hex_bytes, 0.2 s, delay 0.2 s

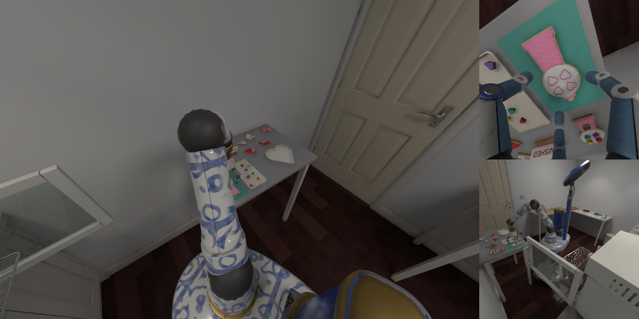R -66 632 548, 0 100 1, -93 0 37, 92, tips 0 -54 147, 48 27 147, -46 27 146. Base. Head -58 43. Camera 677, 0 68 74, 100 0 0

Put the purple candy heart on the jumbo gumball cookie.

6636BB7AA80E811A15591800800800800800800800800800800800800800800
